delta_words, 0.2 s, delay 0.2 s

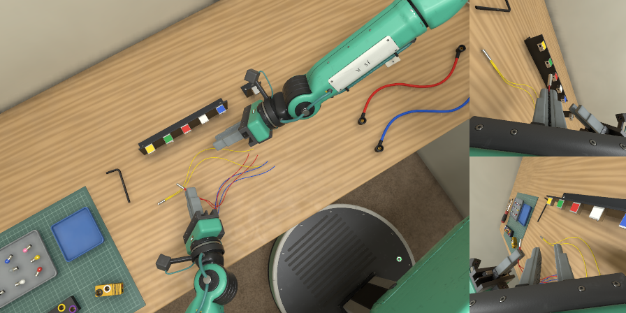R -26 816 216, -82 48 -33, 13 70 70, 21. L -92 829 96, -30 36 88, 33 -83 45, 1. Camera 931, 1 98 22, 100 -1 0

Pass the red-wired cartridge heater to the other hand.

R right 52 down 8 away 45 tipaway 13 cw 3 tipleft 2 L right 9 down 15 away 29 tipnear 11 cw 9 tipleft 10 close 1
